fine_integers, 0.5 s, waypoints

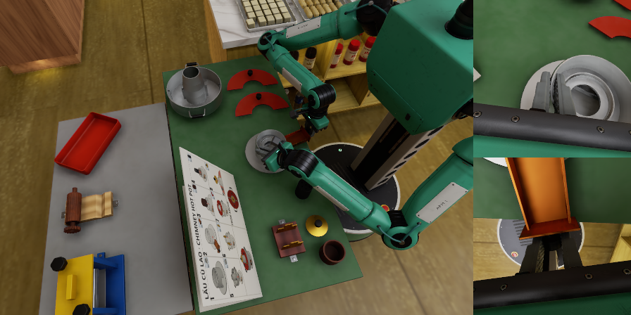R 322 -127 34, 0 0 -100, 2 -100 0, 23. L 553 -112 75, 29 -77 -57, -94 -34 0, 7. Base. Camera 842 344 970, -19 -45 -87, -91 42 -2
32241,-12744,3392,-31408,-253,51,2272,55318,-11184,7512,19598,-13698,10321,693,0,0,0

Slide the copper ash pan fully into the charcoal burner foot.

35202,-12839,2926,-31487,-119,100,87,55326,-11180,7452,19660,-13673,10213,43,22,-17,0
